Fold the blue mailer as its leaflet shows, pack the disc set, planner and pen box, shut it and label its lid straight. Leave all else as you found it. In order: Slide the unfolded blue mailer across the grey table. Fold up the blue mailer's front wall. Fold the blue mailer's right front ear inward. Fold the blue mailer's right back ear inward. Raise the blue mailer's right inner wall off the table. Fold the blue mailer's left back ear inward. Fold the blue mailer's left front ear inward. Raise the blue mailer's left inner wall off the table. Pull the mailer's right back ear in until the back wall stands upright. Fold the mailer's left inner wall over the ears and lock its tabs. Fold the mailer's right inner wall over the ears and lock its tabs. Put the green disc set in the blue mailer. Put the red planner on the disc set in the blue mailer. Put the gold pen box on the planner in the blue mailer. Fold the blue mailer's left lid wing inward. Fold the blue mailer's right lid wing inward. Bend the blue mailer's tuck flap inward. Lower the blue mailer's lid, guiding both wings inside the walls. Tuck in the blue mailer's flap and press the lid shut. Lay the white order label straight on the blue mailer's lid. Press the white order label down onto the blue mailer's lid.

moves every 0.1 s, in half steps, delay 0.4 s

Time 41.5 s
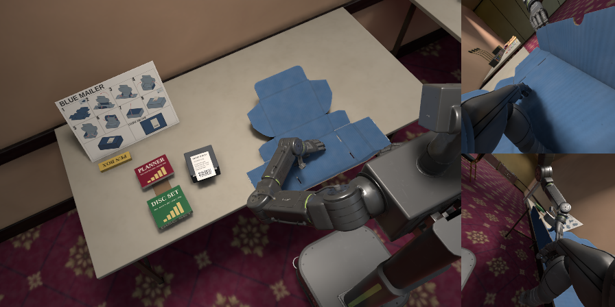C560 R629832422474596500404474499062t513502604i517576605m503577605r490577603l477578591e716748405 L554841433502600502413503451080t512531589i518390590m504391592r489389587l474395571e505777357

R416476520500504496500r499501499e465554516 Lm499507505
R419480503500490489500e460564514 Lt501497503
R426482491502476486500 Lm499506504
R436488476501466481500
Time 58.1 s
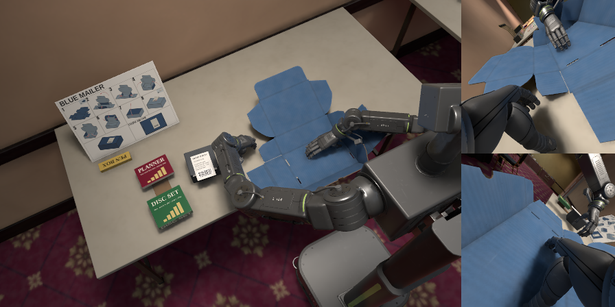C560 R570841439498600500406498465081t513468589i517610590m504613590r490611588l474604571e660782427 L490832439502600500429501429061t513498605i518423606m503423605r489423602l476422590e494764357

Re496498505 L526466433507520494500
L525468424509526489500
Rm497489506 L537470426508530486500
Rm497488507 L547468439508532486500
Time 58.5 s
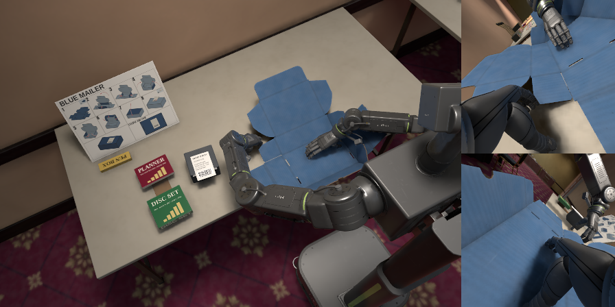C560 R570841439498600500406498465081t513468588i517610590m504613590r490611588l474604571e660782427 L497834440500600501428501430061t513498605i517423605m503423605r489423602l476422590e497766360

L559466462508528486500i502502500
Rm497488507 L568468482507522488500i502501500
Rt499503503m496487507 L572474510506514490500
Ri500501500 L571482532506510492500
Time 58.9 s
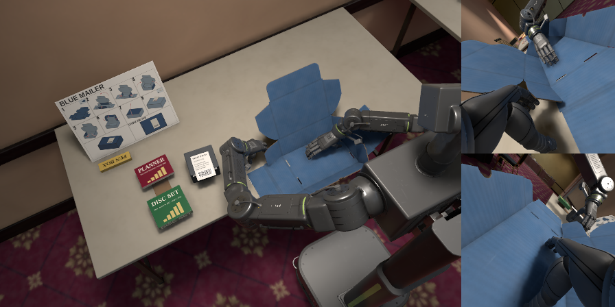C560 R570841439498600500406498465081t513468588i517610590m505612590r490611588l474604571e660781428 L502828428507600506419509442062t513498605i517423605m503423605r489423602l476422590e491764346

L568492550502514494500
L561498556502522496500i500499500
Rm496486507 L541502547501528498500i499500500
L515500528501526498500i499500500m500498500
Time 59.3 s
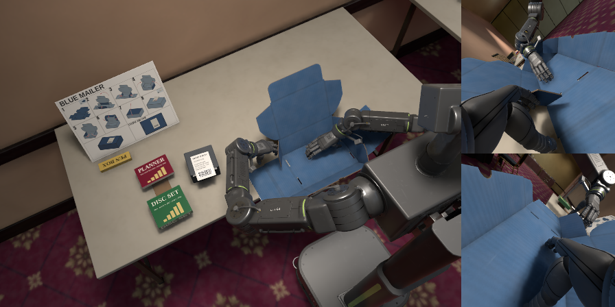C560 R570841439498600500406498465081t513468588i517610590m504612590r490611588l474604571e660781428 L513824428513599508415516450061t513498605i519424605m503424605r489423602l476422590e491765345

L477490488500518500500
L449482446500508500500r500498500
Rt500503504m496485507 L442482409500498500500e459472412
L455492384501490498500e456470380
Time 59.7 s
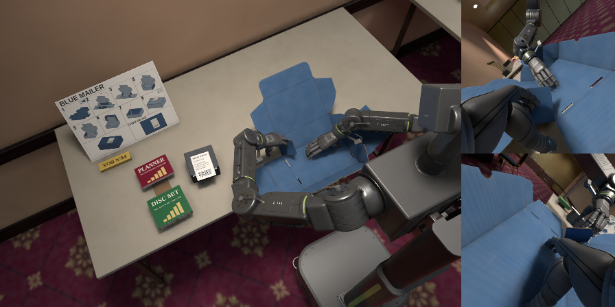C560 R570841439498600500406498465081t513468588i517611590m504612590r490611588l474604571e660781428 L520824435516598507409518462061t513498605i518424605m503423605r489424602l476422590e495767355

L473504372501482498500e463466364
Rm496485507 L488512365502480496500e472462359
Rt499504503m496484507 L497516365502478496500
L504518363502478496500
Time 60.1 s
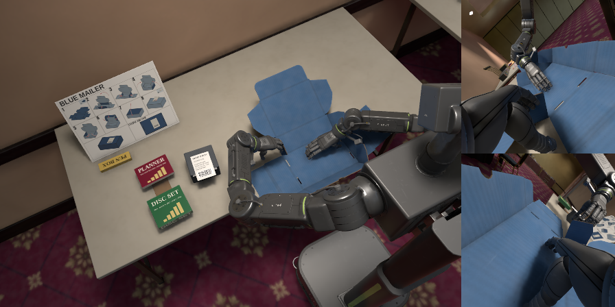C560 R570841439498600500406498465081t513468589i517611590m504612590r490611588l474605571e660781428 L514821427516598507408518464061t513498605i518424605m503423605r489423602l476422590e492765350

L513520365502476496500
Rt500504504m496484508 L521524366502476496500
L532528370502476496500
L541532374502478496500
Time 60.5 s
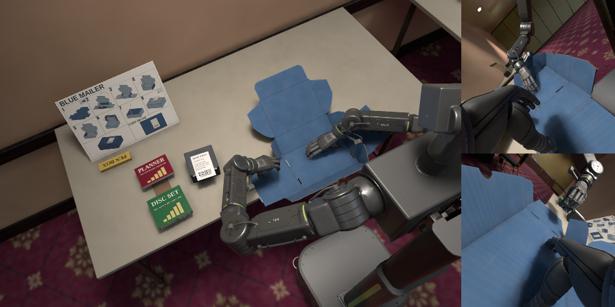C560 R570841439498600500406498465081t513468589i517611590m504612590r490611588l474605571e660781428 L511823406517598510413520454062t513498605i518424605m503423605r489423602l476422590e487759328

Rm496483508 L547536376500478496500
L552536379500476496500
L561538389500476496500
L569538407502474496500
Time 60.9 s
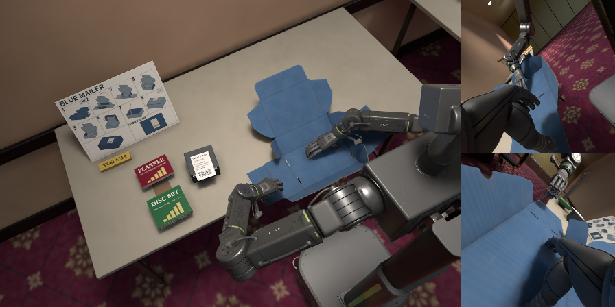C560 R570841439498600500406498465081t512468588i517611590m503612590r490611588l474605571e660781428 L515828382517597515422522442062t513498605i518424605m503423605r489423602l476422590e486746306

L578532457501476498500
Rt501505504 L579522509501478498500e527550477
Rm497482508 L547506548501484498500e517548496
L508490566e500528515
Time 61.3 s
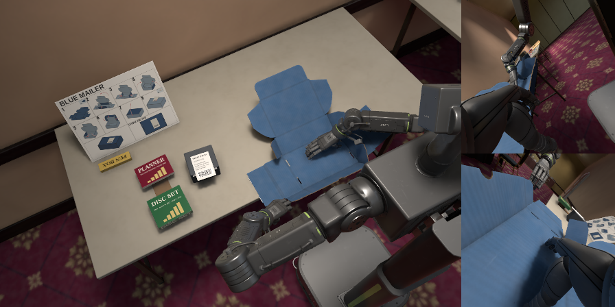C560 R570841438498600500406498465081t512468588i517611590m503611590r490611588l474605571e660781428 L524833365517597518431525433062t513498605i518424605m503423605r489423602l476422590e487739299

Rt501505505 L479476571e485504531
L470466572500498500500e478492537
L477458573498496499500
L487456573498492499500
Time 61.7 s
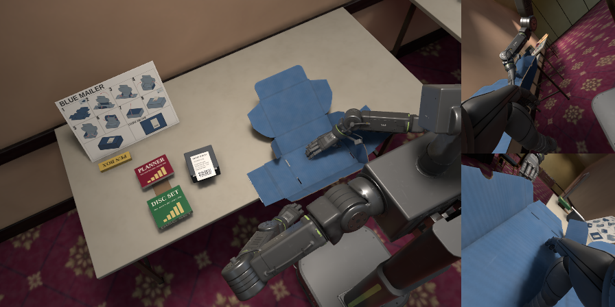C560 R570841438498600500406498465081t512468588i517611590m503611590r490611588l474605571e660781428 L533836366516597520438526426062t513498605i518424605m503423605r489423602l476422590e490744297

Rm498482508 L499462565500490500500
L507472552500490500500
L512478544500490500500
L518478540
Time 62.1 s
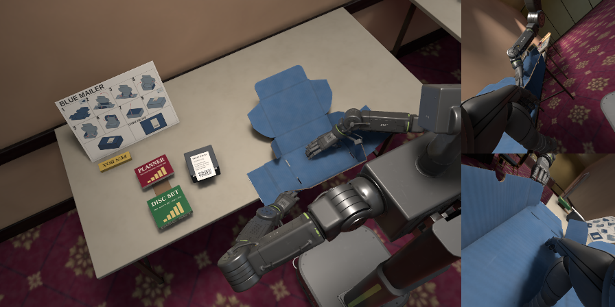C560 R570841439498600500406498465081t512468588i517611590m503611591r490611588l474605571e660781428 L529831377516597520439526425062t513498605i518424605m503423605r490423602l477422591e487745302

L529476544497500503500e492508536
L542476550493508506500
L551482549490518509500
L553486544488528513500
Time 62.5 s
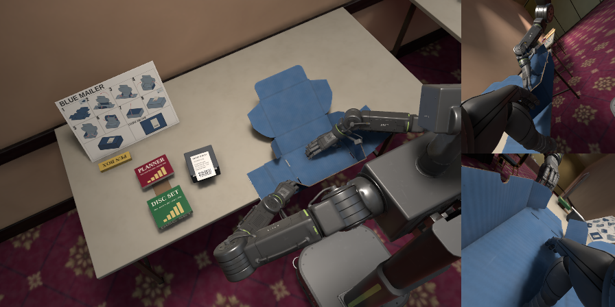C560 R570841439498600500406498465081t513468589i517611590m503611591r490611588l474605571e660781428 L530826386515597521443526422061t513498605i518424605m503424605r490423602l477422591e484743309

L524486521491530511500
Rt501506505 L487484495492526508500i500497500
L443480470i500496500
L411476453
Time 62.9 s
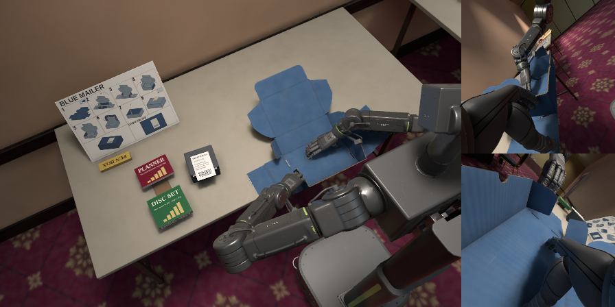C560 R570841439498600500406498465081t513468589i517611590m503611591r490611588l474605571e660781428 L537823392514598517438522425061t513498605i518425605m503424605r489423602l477422591e484746313

L393472445503500499500
L392472442504494495500i500501500
L408474451507492494500i500501500
L430480465507492494500
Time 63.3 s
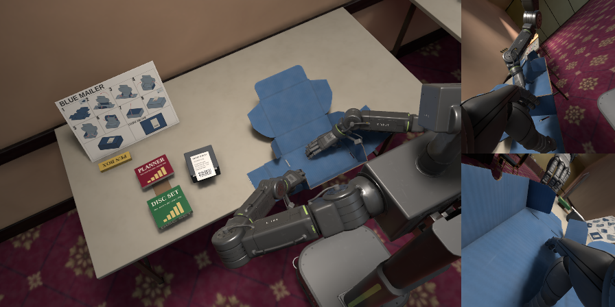C560 R570841439498600500406498465081t513468588i517611590m503611591r490611588l474605571e660781428 L534821391512599511428516433062t513498605i517423606m503423605r489423602l477422591e483745316

Rm498481508 L457486478
hold
hold
hold
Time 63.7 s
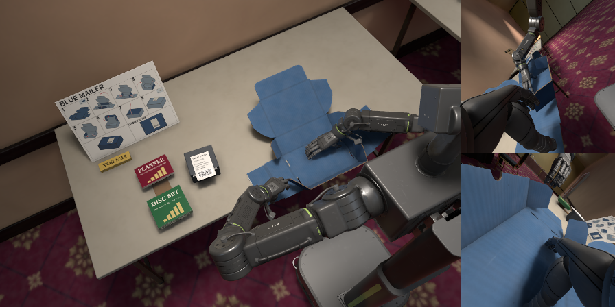C560 R570841439498600500406498465081t513468588i517611590m503611591r490611588l474605571e660781428 L518816382513598513430519431062t513498605i517423606m503423605r489423602l477422591e483733307

L499500502
hold
Rt500506505
L499502502499498502500
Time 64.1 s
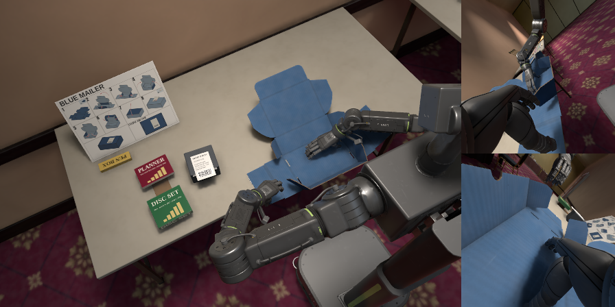C560 R570841439498600500406498465081t513468588i517611590m503611591r490611588l474605571e660781428 L514815380514598515431521431062t513498605i517423606m503423605r489423602l477422591e483729304

L496510505498494504500
L487522510498486506500
L476536516498476510500
L466546525499464513500
L457554530505452515500e506540502
L451556534512442513500e510550497
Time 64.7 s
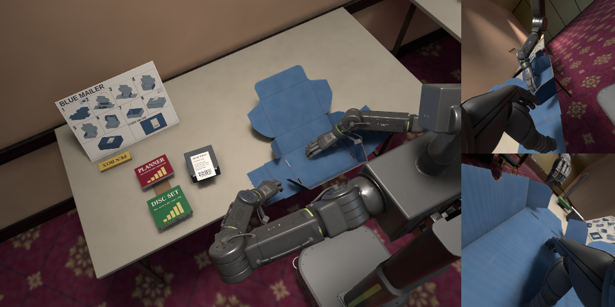C560 R570841439498600500406498465081t513468588i517611590m503611591r490611588l474605571e660781428 L513816381513598515433520429062t513498605i517423606m503423605r489423602l477422591e483730304

L447552534521432511500e515556489
L443542533534428506500e520558482
L447526524546426499500e529560473
L457514504556436495500e538562461
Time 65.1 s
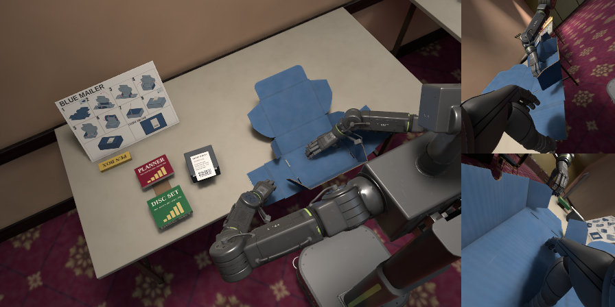C560 R570841439498600500406498465081t513468588i517611590m503611591r490611588l474605571e660781428 L507823384504598517446516417062t513498605i517423606m503423605r489423602l476422591e483733306

L475504477562448495500e545556447
Rt500507505 L491498449564462496500e554550438
L506488422562474495500e560538427
L519478402561486495500e564526423
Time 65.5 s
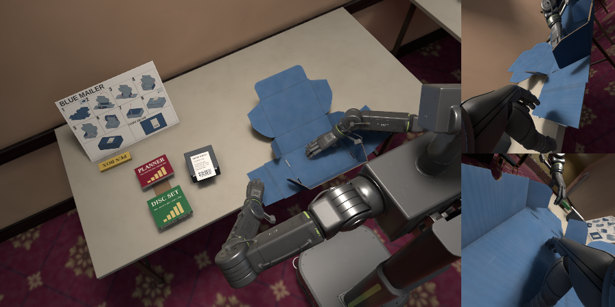C560 R570841439498600500406498465081t513468588i517611590m503611591r490611588l474605571e660781428 L498830390492594533480531407062t513498605i517423606m503423605r489423602l476422591e486742303

L531472387554494494500e568514420
L539466378548504494500e567500422
Rt501507506 L547464376540510493500e563488426
L550462380532514491500e555480436
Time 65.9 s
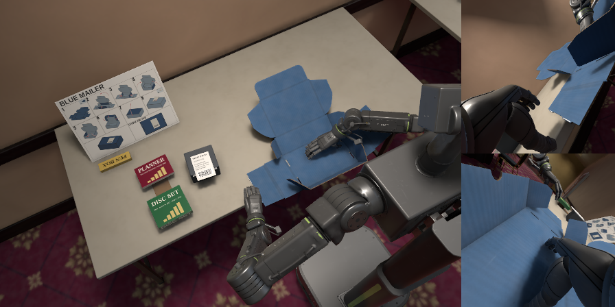C560 R570841439498600500406498465081t513468588i517611590m503611591r490611588l474605571e660781428 L496829383485579560500561420062t513498605i517423606m503423605r489423602l476422591e493750295

L549466392525516491500e545478447
Rm498480508 L541470411518516492500e536478459
L530478437511514494500e527484470
L520486463
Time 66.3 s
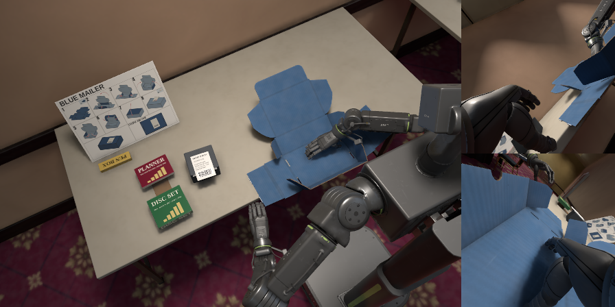C560 R570841439498600500406498465081t512468588i517611590m503611591r490611588l474605571e660781428 L502823365488561578502579438062t513498605i517423606m503423605r489423602l476422591e503750283

L511494483503504497500
hold
hold
hold
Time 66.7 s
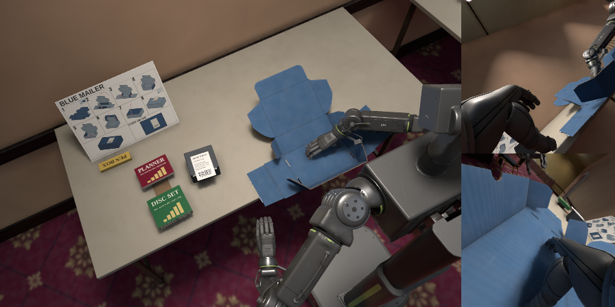C560 R570841439498600500406498465081t512468588i517611590m503611591r490611588l474605571e660781428 L508818351497554584501584446062t513498605i517423606m503423605r489423602l476422591e509747275

L499498502
hold
L501504507
L507514516
Rm499480508 L514530529
L521552550
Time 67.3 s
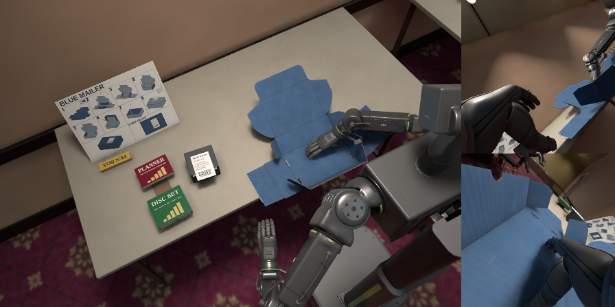C560 R570841439498600500406498465081t512468588i517611590m503611591r490611588l474605571e660781428 L509818349498553585501585447062t513498605i517423606m503423605r489423602l476422591e511746274

Rt502507506 L529572566
L534586579498502499500
L534596581
L530604575
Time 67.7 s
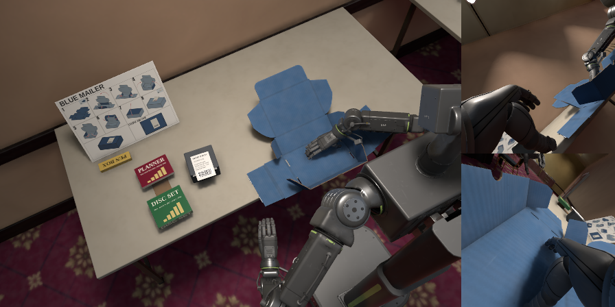C560 R570841439498600500406498465081t512468588i517611590m503611591r490611588l474605571e660781428 L510820352498553585501585447062t513498605i517423606m503423605r489423602l476422591e511749274

L519608564
L507606552
L494588547
L484558550
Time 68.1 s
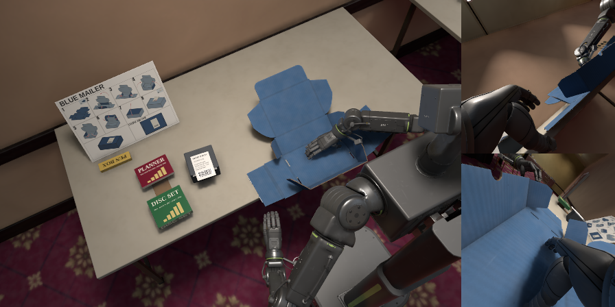C560 R570841439498600500406498465081t513468588i517611590m503611591r490611588l474605571e660781428 L516836365499552585501585448062t513498605i517423606m503423605r489423602l476422591e519769282

L478526554
Rm499482508 L475502555497502501500
Rm499483508 L478478549497504501500
Rt501507506 L484452534497510501500
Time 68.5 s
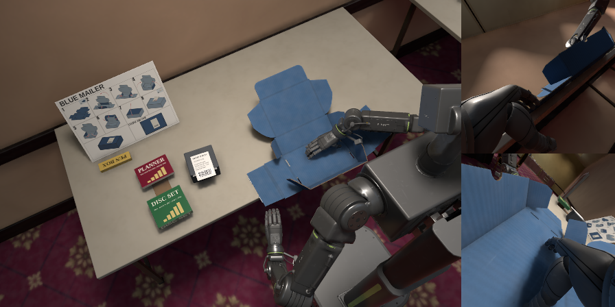C560 R570841439497600500406498465081t513468589i517611590m503609591r490611588l474605571e660781428 L516850372499552585501585448062t513498605i517423606m503423605r489423602l476422591e523780291

Rm499484507 L491430527496512500500
Rm499485507 L498416521491512501500
L503410523487510501500
Rm500486507 L506408528482510501500
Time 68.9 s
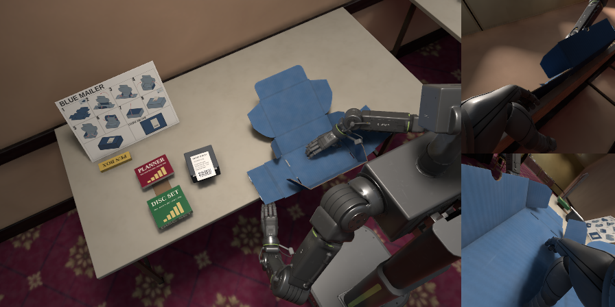C560 R570841439497600500406497465081t513469589i517611590m503608591r490611588l474605571e660781428 L513850380500553585500585447062t513498605i517423606m503423605r489423602l476422591e522783297

Rt500507505m501486507 L510410532478508500500t500505500i500495500m500494500r500496500l500496498
Rm501487507 L519414534476506501500
L532418533478502502500m500494500
Rm501488507 L548426531480498501500m500499500l500499500
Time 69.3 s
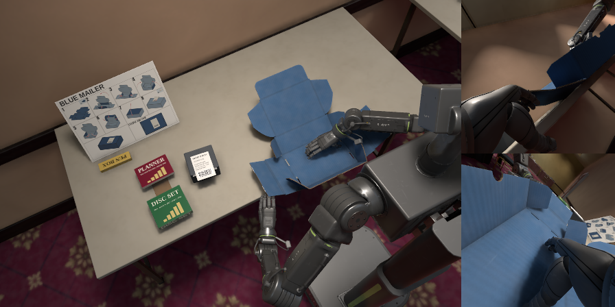C560 R569841439497600500406497465081t513469589i517611590m502608592r490611588l474605571e660781428 L512838383505558582496582443061t513498605i517423606m503424605r489423602l476422591e515775292

L561434530485494500500t500505500i500494500m500496500r500494500l500497499
Rt500507506m501489507 L570444529487490501500i500493499l500497498
Rm501489506 L575452529488490502500i501493499
L580466531489488500500i501495499
